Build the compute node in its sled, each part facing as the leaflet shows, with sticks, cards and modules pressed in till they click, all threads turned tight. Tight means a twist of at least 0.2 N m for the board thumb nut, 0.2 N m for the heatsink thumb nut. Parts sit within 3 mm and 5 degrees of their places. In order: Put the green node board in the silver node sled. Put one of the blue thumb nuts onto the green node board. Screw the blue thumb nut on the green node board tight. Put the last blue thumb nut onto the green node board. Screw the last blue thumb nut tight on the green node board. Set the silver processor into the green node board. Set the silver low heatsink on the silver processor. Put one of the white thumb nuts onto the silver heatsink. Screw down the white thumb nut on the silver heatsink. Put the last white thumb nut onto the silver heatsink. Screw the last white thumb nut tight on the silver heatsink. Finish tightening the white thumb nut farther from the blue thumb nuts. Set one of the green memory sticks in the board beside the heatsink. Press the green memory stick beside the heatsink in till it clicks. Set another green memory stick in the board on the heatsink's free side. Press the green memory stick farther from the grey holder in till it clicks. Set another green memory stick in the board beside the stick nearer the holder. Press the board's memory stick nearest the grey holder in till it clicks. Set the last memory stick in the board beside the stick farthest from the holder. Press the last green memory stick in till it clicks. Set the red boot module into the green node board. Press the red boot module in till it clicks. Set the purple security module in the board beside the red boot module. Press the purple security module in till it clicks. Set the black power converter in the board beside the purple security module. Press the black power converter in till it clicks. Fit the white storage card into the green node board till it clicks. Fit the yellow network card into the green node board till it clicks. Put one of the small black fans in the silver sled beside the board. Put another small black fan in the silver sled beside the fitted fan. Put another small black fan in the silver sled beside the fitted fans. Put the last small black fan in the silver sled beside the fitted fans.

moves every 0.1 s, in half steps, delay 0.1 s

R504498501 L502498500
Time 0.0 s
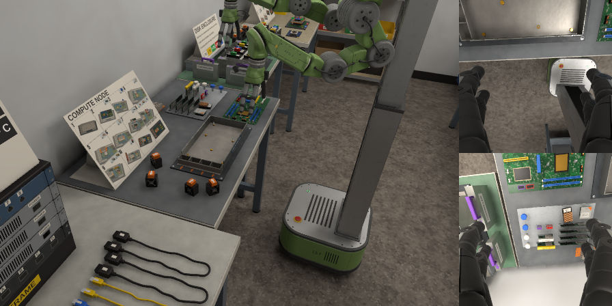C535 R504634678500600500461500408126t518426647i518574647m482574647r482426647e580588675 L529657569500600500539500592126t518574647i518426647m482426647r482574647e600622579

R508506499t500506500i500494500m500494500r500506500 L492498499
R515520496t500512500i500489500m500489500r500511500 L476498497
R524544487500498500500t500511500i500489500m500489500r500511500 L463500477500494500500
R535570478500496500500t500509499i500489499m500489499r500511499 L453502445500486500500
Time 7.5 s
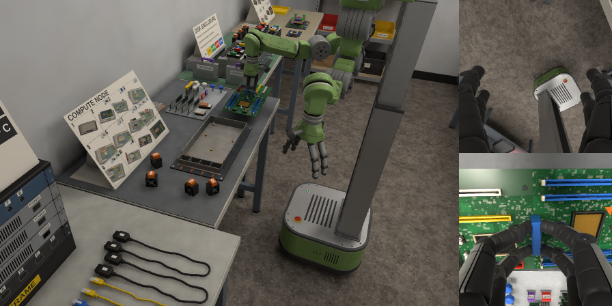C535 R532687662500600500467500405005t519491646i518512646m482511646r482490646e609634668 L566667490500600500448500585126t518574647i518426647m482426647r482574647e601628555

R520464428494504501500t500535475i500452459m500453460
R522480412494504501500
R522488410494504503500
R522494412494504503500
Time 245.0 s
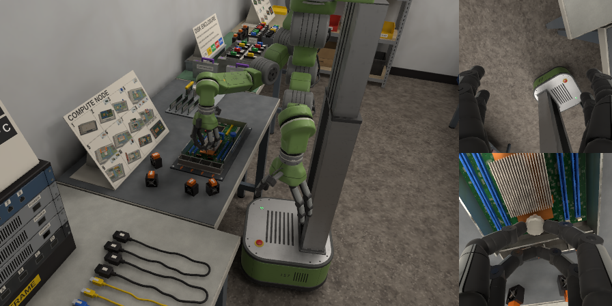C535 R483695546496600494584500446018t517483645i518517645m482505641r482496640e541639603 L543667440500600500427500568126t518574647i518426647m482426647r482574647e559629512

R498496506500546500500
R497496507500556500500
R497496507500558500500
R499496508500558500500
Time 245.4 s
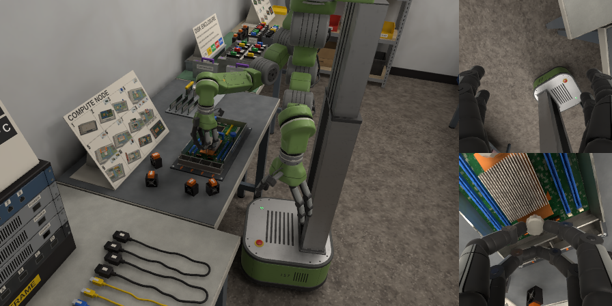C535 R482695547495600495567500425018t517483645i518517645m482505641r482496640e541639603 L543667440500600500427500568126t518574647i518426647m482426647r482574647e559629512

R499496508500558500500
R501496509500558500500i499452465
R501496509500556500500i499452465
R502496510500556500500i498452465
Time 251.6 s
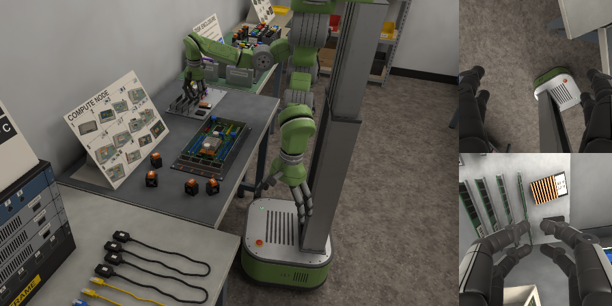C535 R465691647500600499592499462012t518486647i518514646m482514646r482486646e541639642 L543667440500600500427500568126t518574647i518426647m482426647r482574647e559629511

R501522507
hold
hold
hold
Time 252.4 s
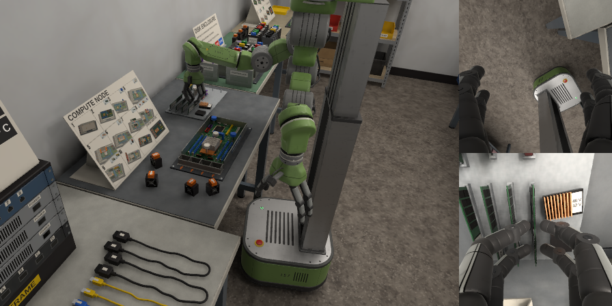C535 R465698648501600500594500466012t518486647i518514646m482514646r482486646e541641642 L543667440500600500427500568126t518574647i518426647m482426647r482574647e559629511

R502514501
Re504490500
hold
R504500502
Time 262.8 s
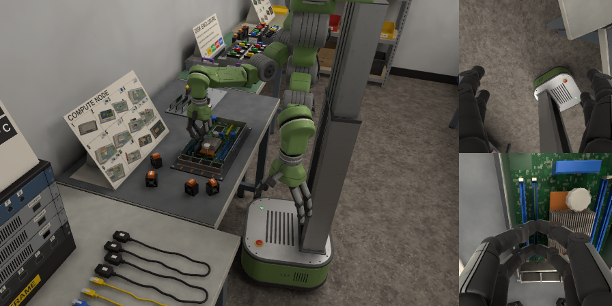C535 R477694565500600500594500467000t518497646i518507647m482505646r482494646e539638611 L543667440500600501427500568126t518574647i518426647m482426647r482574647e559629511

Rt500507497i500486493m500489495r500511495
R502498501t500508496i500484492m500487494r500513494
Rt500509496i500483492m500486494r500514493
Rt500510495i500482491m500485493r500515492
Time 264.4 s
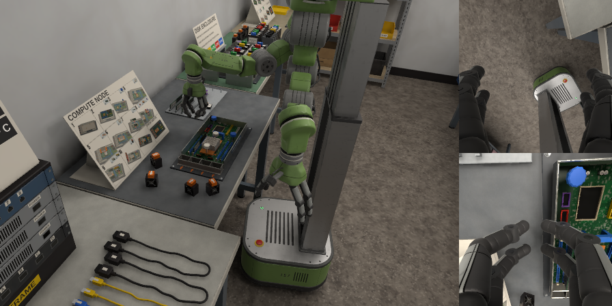C535 R469688602500600499594500466014t519485646i518515646m482515647r482485646e541639627 L543667440500600500427500568126t518574647i518426647m482426647r482574647e559629512

R478500611
R478500611502502501500
R477500610
R477500608
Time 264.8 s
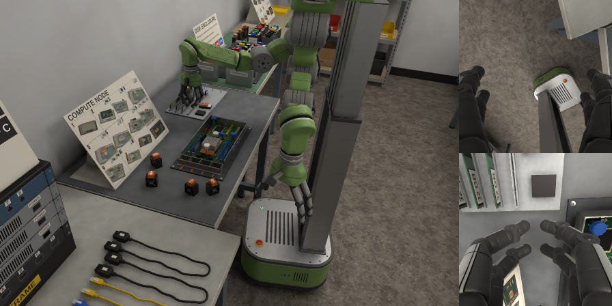C535 R463688625500600499594500466012t519486646i518514646m482514647r482486646e539638635 L543667440500600500427500568126t518574647i518426647m482426647r482574647e559629511

R479508604
R482520592
R490530559
R495532526
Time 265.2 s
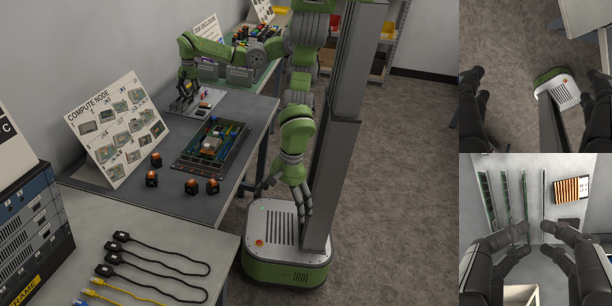C535 R458690648500600500594499465012t519486646i518514646m482514647r482486646e535637642 L543667440500600500427500568126t518574647i518426647m482426647r482574647e559629511

R501520507
hold
R503500499
hold
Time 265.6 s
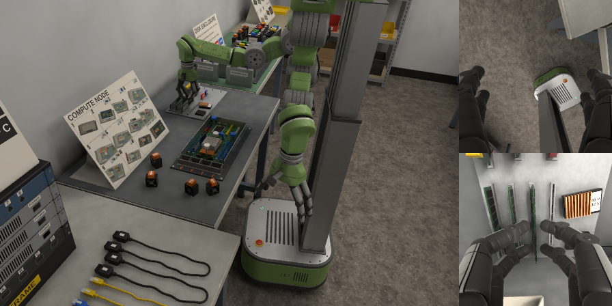C535 R458695651500600500594500465012t519486646i518514646m482514647r482486646e534638643 L543667440500600500427500568126t518574647i518426647m482426647r482574647e559629511

R502502501
R502512501
R500524500
R500528500
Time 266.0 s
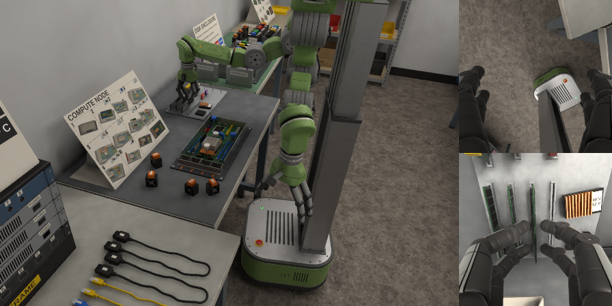C535 R458696651500600500594500465012t519486646i518514646m482514647r482486646e534638643 L543667440500600500427500568126t518574647i518426647m482426647r482574647e559629511

R502524501
R502514501
hold
hold
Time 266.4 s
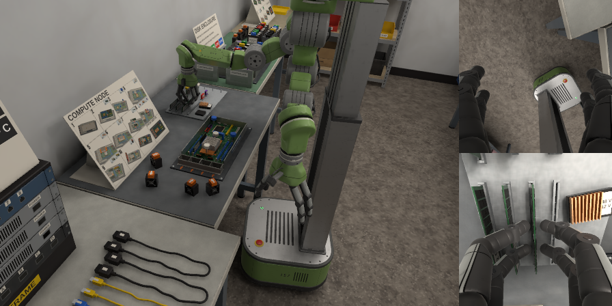C535 R457701651500600500594500465012t519486646i518514646m482514647r482486646e534640643 L543667440500600500427500568126t518574647i518426647m482426647r482574647e559629511

Rt500502500i500498500m500497500r500502500
Rt500504500i500496500m500495500r500505500
Ri500495500m500495500
Rt500504501i500495500m500495500r500505500
Rt500504501i500495500m500495500r500505500
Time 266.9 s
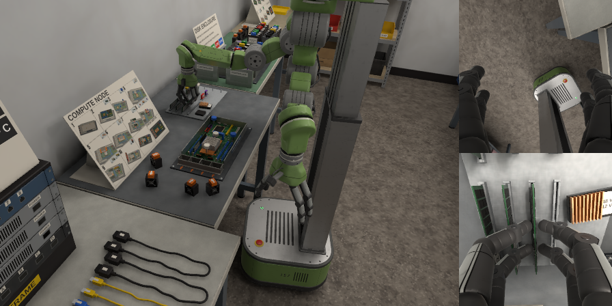C535 R457701651500600500594500465006t519489646i518511646m482510647r482490647e534640643 L543667440500600500427500568126t518574647i518426647m482426647r482574647e559629511

Rt500504500i500495500m500495500r500505500
Rt500502499i500498499m500497499r500502499
Rt500505497i500493496m500492495r500507496
Rt500508496i500489494m500487493r500512494
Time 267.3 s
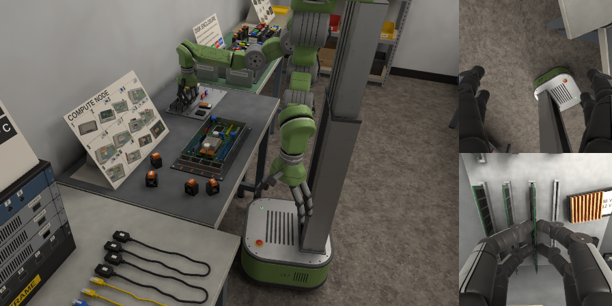C535 R457701651500600500594500465001t519491647i518508647m482508648r482491647e534640643 L543667440500600500427500568126t518574647i518426647m482426647r482574647e559629511

Rt500509495i500487494m500486493r500514493
Ri500488495
Rt500508496r500513494
R503496503
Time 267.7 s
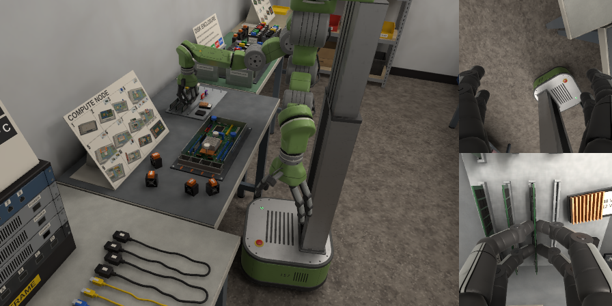C535 R457701651500600500594500465000t519492646i518507646m482507646r482492646e534640643 L543667440500600500427500568126t518574647i518426647m482426647r482574647e559629511

R503488503
R502480501
R502476501
R502478501
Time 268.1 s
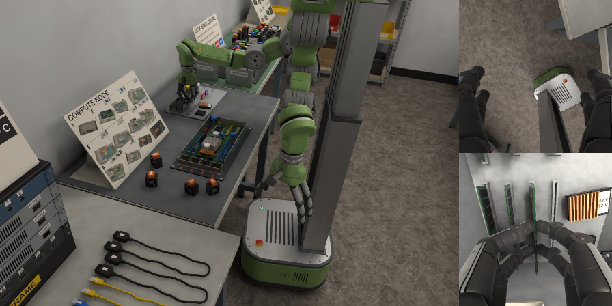C535 R457699651500600500594500465000t519492646i518507646m482507646r482492646e534639643 L543667440500600500427500568126t518574647i518426647m482426647r482574647e559629511

R501486503
hold
hold
hold
R502482501
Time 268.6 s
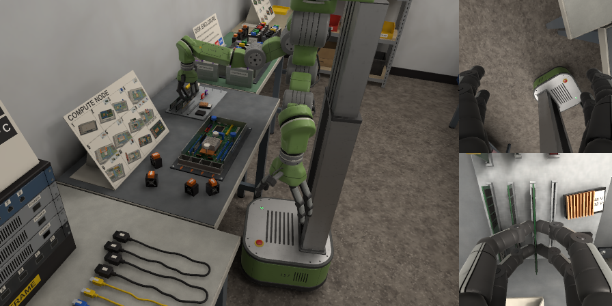C535 R457696651500600500594500465000t519492646i518507646m482507646r482492646e534638643 L543667440500600500427500568126t518574647i518426647m482426647r482574647e559629511

R503462497
R512440483
R520430465
R531450437499500502500
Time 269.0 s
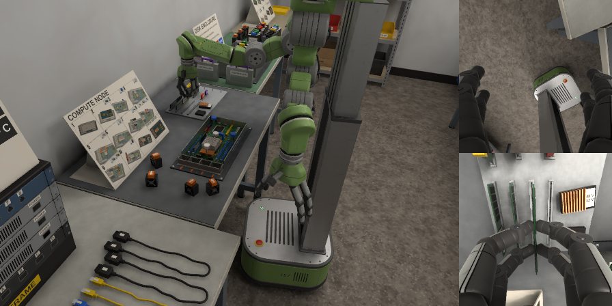C535 R458689649500600500594500465000t519492646i518507646m482507646r482492646e535636642 L543667440500600500427500568126t518574647i518426647m482426647r482574647e559629511

R544480412
R549498401500498500500
R547500401
R549500401499500502500
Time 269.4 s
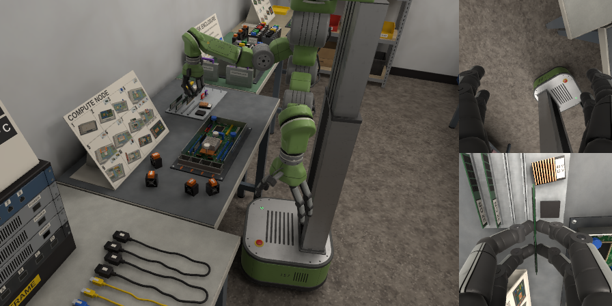C535 R466682632498600501594502466000t519492646i518507646m482507646r482492646e542637637 L543667440500600500427500568126t518574647i518426647m482426647r482574647e559629511

R548500403
R549500401500500500500
R549500401500500500500
R548500403499500502500
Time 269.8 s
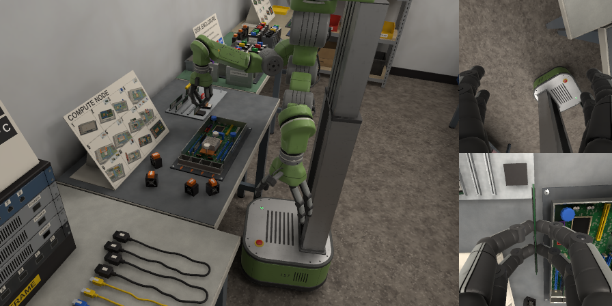C535 R478683607497600502594503466000t519492646i518507646m482507646r482492646e551640629 L543667440500600500427500568126t518574647i518426647m482426647r482574647e559629511

R548500403
R548498403499498502500
R548498403
R548500403499500502500
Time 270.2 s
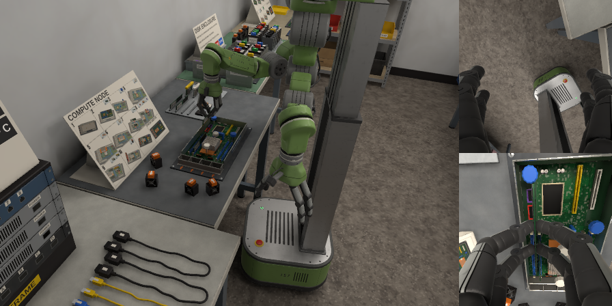C535 R487683588495600502594505466000t519492646i518507646m482507646r482492646e553641625 L543667440500600500427500568126t518574647i518426647m482426647r482574647e559629511

R548500403
R546502404
R543508410499498502500
R532532435
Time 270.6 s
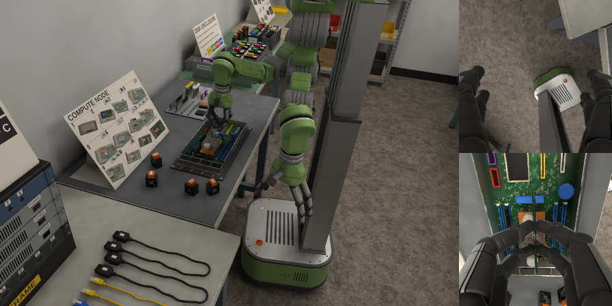C535 R498683564494600503594506466000t519492646i518507646m482507646r482492646e554642614 L543667440500600500427500568126t518574647i518426647m482426647r482574647e559629512

R520554463
R510554487
R503540499
R500522504
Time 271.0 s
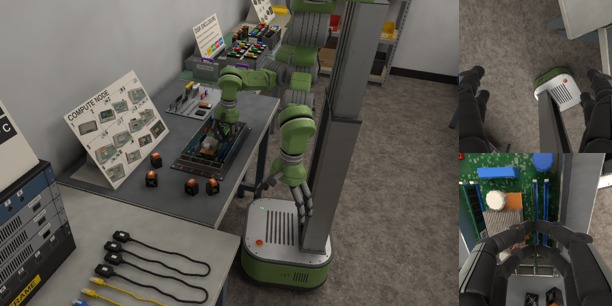C535 R502694557494600503594507467000t519492646i518507646m482507646r482492646e555645613 L543667440500600500427500568126t518574647i518426647m482426647r482574647e559629512

hold
hold
hold
R502504501
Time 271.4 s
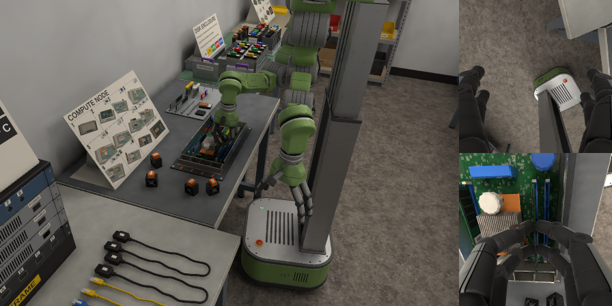C535 R502695557494600502594507467000t519492646i518507646m482507646r482492646e555646613 L543667440500600500427500568126t518574647i518426647m482426647r482574647e559629512

R502510501
R501512503
R501512503
hold
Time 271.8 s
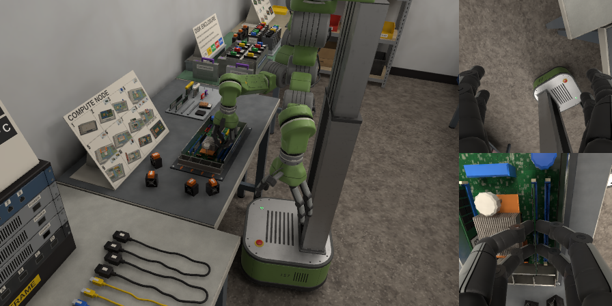C535 R501698557494600502594507467000t519492646i518507646m482507646r482492646e555646613 L543667440500600500427500568126t518574647i518426647m482426647r482574647e559629512

R502502501
hold
hold
Rt500506498i500491496m500490496r500510496
Rt500502500i500497499m500497499r500503499
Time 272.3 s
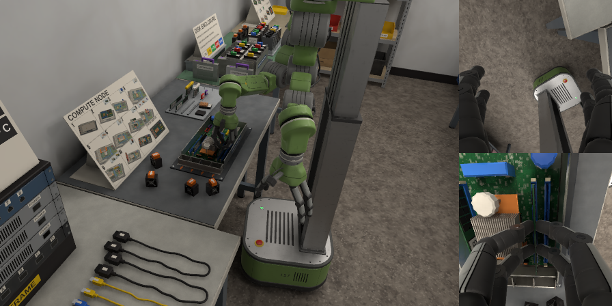C535 R502698557494600502594507467000t519492646i518507646m482507646r482492646e555646613 L543667440500600500427500568126t518574647i518426647m482426647r482574647e559629512

Rt500499500i500501500m500501500r500499500
Rm500501500r500499500
Rt500498499i500502500m500502500r500498500
Ri500502500
Rr500498500
hold
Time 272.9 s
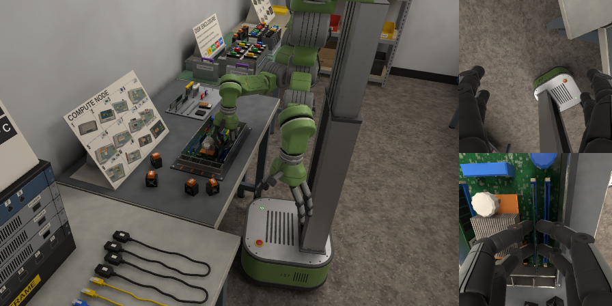C535 R502698557493600502594507467004t519489646i518509646m482509647r482491646e555647613 L543667440500600500427500568126t518574647i518426647m482426647r482574647e559629512

Rr500497500
Rt500501500
hold
Rr500496501
hold
R499498502
R499488502
R499480502498502499500r500496502
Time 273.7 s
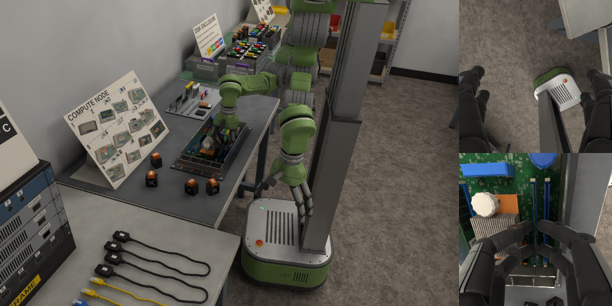C535 R502698557493600502594507467004t519490646i518510646m482510647r482490645e555646613 L543667440500600500427500568126t518574647i518426647m482426647r482574647e559629512

R498482504497500492500r500499501
R498488504495498487500t500499500i500501500m500502500
R499492502496500489500i500502500
Rt500498501
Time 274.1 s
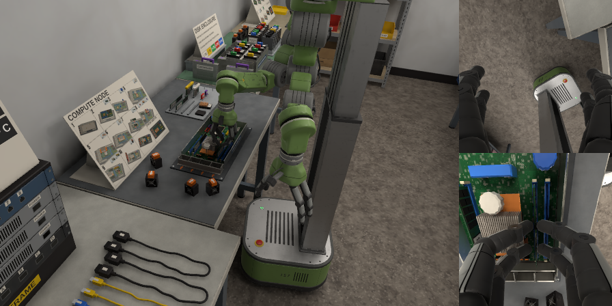C535 R501695557499600500594501467004t519490646i518510646m482510647r482487647e553645613 L543667440500600500427500568126t518574647i518426647m482426647r482574647e559629512

hold
hold
Rt500505500i500496500m500495500r500506500
hold
Rt500506500i500496500m500495500r500506500
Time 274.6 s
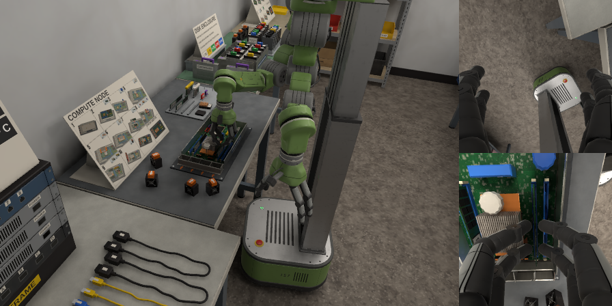C535 R501695557500600500594499467007t519489647i518511646m482511647r482488647e553645613 L543667440500600500427500568126t518574647i518426647m482426647r482574647e559629512

Rt500504500i500495500m500495500r500505499
R501504503t500501500i500499500m500498499r500503499
R502512501t500511495i500485493m500484492r500517492
R502518501502500501500t500524486i500467479m500467478r500534478
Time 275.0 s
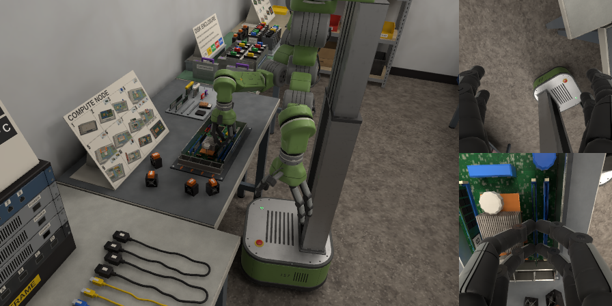C535 R501695557500600500594499467000t519494647i518508647m482507647r482493647e553645613 L543667440500600500427500568126t518574647i518426647m482426647r482574647e559629512

R502522501t500528482i500462473m500462472r500539472
R505528504t500522486i500469479m500467478r500533478
R505534504t500523485i500468478m500466477r500533477
R503536503i500467477m500465476r500534476
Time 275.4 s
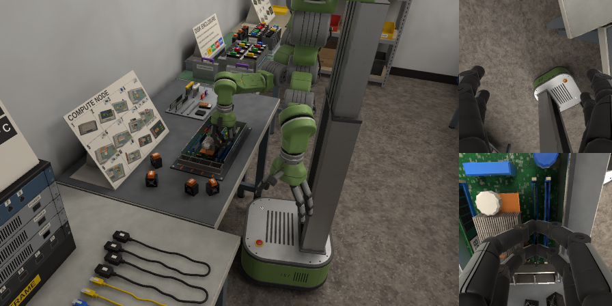C535 R501697557499600499594501467000t519497646i518505645m482504645r482496645e553645613 L544667441500600500427500568126t518574647i518426647m482426647r482574647e559629512

R503536503t500525484i500466477r500535475
Rt500526483i500465476m500464475r500536474
Rt500527482i500464475m500463473r500538473
Rt500528481i500463473m500462472r500538472
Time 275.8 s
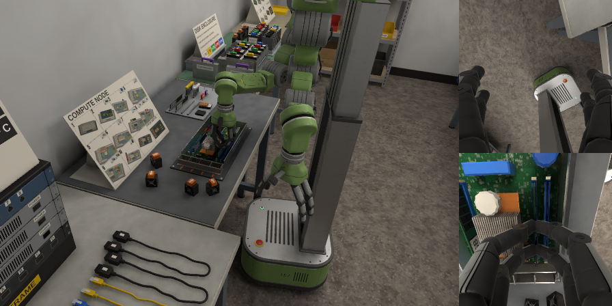C535 R501697557499600499594501467000t519496646i518505645m482505645r482496645e553645613 L544667441500600500427500568126t518574647i518426647m482426647r482574647e559629511

Ri500462472m500461471r500539471
Rt499529480i500462471m500460470r500540469
R503532503t499529479i500461470m500459469r500541468
R503522503t500530478i500460469m500459467r500542467
R503506503t500531478i500459468m500458466r500542466
R503486503t500531477i500459466m500457465r500543464
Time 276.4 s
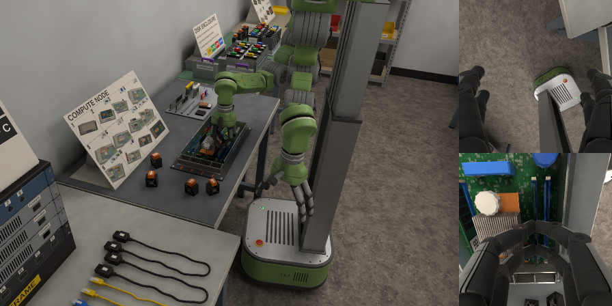C535 R501697557499600500594500467000t519496646i518505645m482504645r482496645e553645613 L544667440500600500427500568126t518574647i518426647m482426647r482574647e559629511

R503472503t500532477i500458465m500456464r500544463
R503468503t500532476i500457464m500456463r500545462
R505478504t500533475i500456462m500455461r500545460
R503490503t500534474i500456461m500454459r500546459
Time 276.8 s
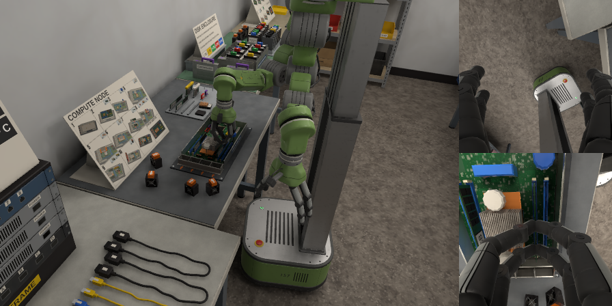C535 R501692557500600500594500467000t519496646i518505645m482504645r482496646e553644612 L543667440500600500427500568126t518574647i518426647m482426647r482574647e559629511

Ri500455460r500546458
Rt500534473m500454458r500547458
hold
Rt499529478i500460468m500459466r500541466
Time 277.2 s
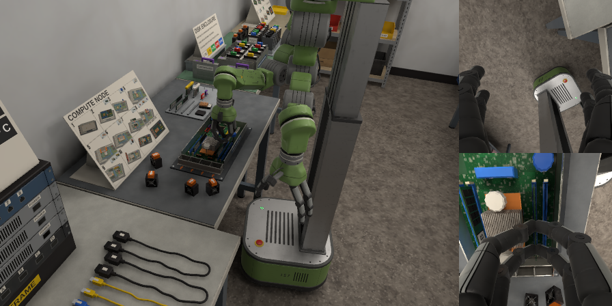C535 R501691557500600500594500467000t519496646i518505645m482504645r482496646e552644612 L543667440500600500427500568126t518574647i518426647m482426647r482574647e559629512

R501496503t499526482i500464473m500463472r500537471
R497488512t500517488i500474482m500473481r500527481
R491480527t500501496i500494495m500494494r500506494
R474484554t500488500i500511501m500511500r500489500
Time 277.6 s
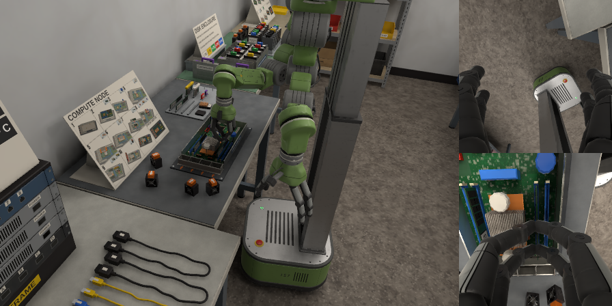C535 R500690558500600500594500467000t519495645i518505645m482505645r482495646e552643613 L543667440500600500427500568126t518574647i518426647m482426647r482574647e559629512

R461492581t500488501i500513503m500513502r500487501
R455496594
R452498597t500496501i500506502m500506502r500494502
R451500599t500500501r500499501
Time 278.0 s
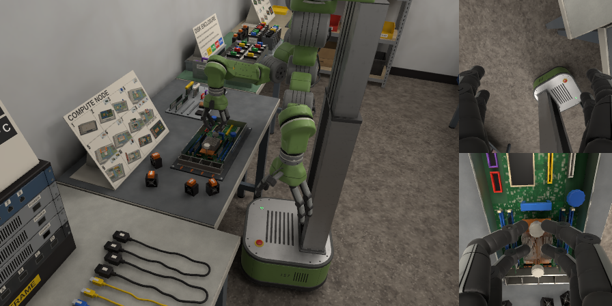C535 R491688576500600500594500467017t519483646i518516647m482516646r482483646e552643619 L543667440500600500427500568126t518574647i518426647m482426647r482574647e559629512

R452500597i500499500m500499500
R452500597t500502500r500502500
R451498599
R451498599502502501500i500499500m500499500
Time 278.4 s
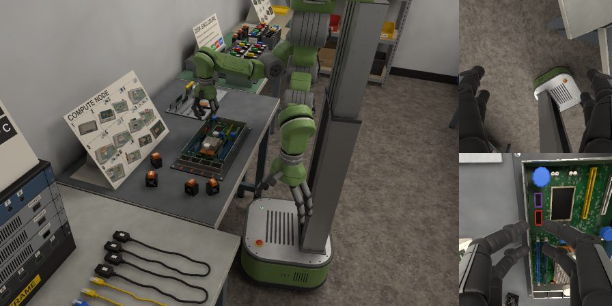C535 R480688597500600500594499467016t519484646i518516647m482516647r482484647e549643626 L543667440500600500427500568126t518574647i518426647m482426647r482574647e559629511

R452500597t500501500m500499500r500501500
R451500599i500499500m500499500r500501500
R451500599m500499500
R454498598499500502500t500501500i500499500m500499500r500501500
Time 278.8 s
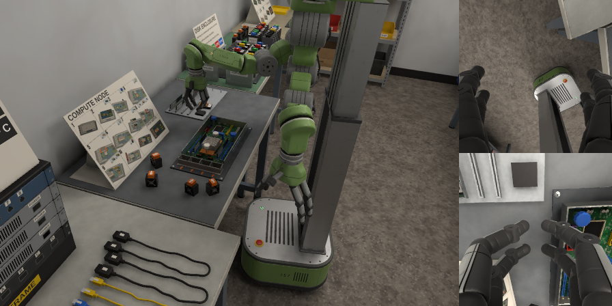C535 R469688618501600500594499466014t519485646i518515647m482515647r482485647e543641632 L543667440500600500427500568126t518574647i518426647m482426647r482574647e559629511

R454498598m500499500
R452500597
R452500597502502501500
R454508591
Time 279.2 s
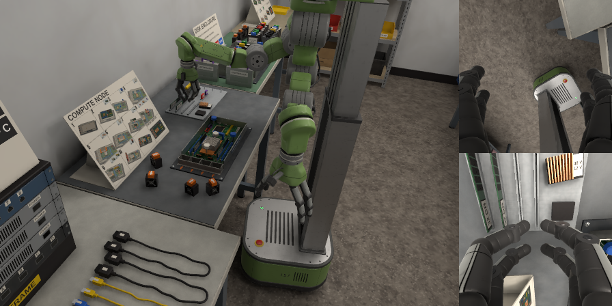C535 R458688639501600499594499466013t519486646i518514647m482514647r482486647e535638638 L543667440500600500427500568126t518574647i518426647m482426647r482574647e559629511

R461520581
R475530552501500503500
R490532522
R500520504
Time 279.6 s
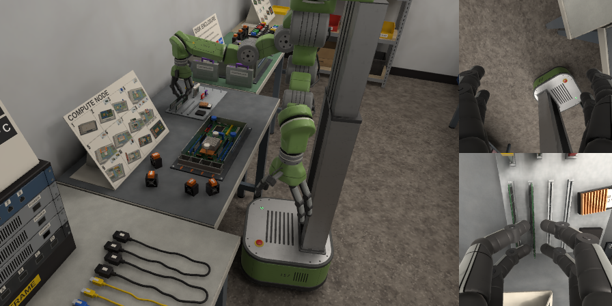C535 R450693653501600499594499465013t519486646i518514647m482514647r482486647e526635645 L543667440500600500427500568126t518574647i518426647m482426647r482574647e559629511

hold
hold
hold
R501512503
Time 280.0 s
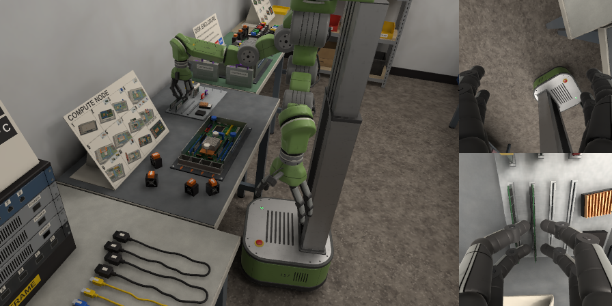C535 R450695653500600500594500465013t519486646i518514647m482514647r482486647e527636645 L543667440500600500427500568126t518574647i518426647m482426647r482574647e559629511

R499524502
R500528500
R502524501
R504514502
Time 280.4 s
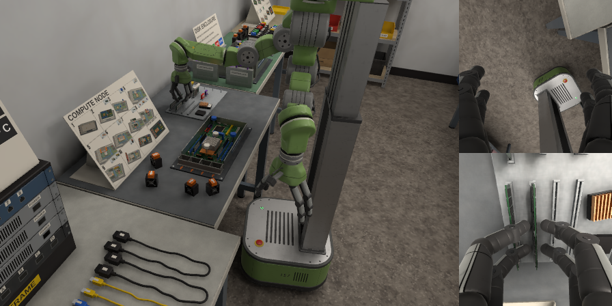C535 R450700653500600500594500465013t519486646i518514647m482514647r482486647e526637645 L543667440500600500427500568126t518574647i518426647m482426647r482574647e559629511

hold
hold
Rt500502500i500496500m500497500r500503500
Rt500504500i500494500m500495500r500505500
